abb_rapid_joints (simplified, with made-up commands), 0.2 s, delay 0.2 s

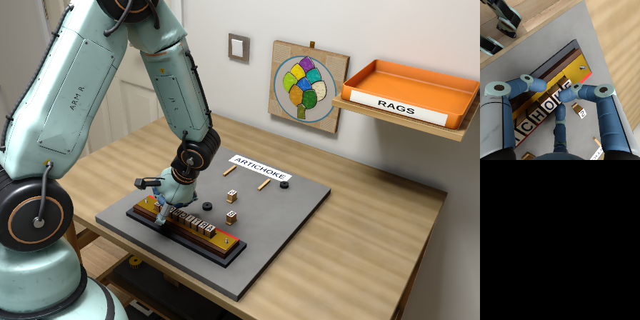R joints 37 22 136 60 39 -99, 298 -94 64, 20 44 -87, 97 6 25, 30, tips 0 -31 134, 6 3 126, -26 16 135. Torso joints 272. Base. Camera -491 -450 739, 83 18 -53, 23 -97 4
MoveAbsJ [36.9,22.4,135.8,59.8,39.3,-98.7], v10, fine, tool0;
g_MoveTo 29.6;
Set_thumb [0.0,-30.8,134.3];
Set_index [5.8,3.4,125.9];
Set_middle [-26.2,16.1,135.0];
Set_torso [271.8];
Set_base [0.0,0.0,0.0];

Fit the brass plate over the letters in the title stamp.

MoveAbsJ [36.9,22.3,135.8,59.7,39.3,-98.5], v10, fine, tool0;
g_MoveTo 57.9;
Set_thumb [0.0,-38.7,139.7];
Set_index [30.4,17.6,138.0];
Set_middle [-33.3,19.5,140.3];
Set_base [-0.1,0.1,0.0];
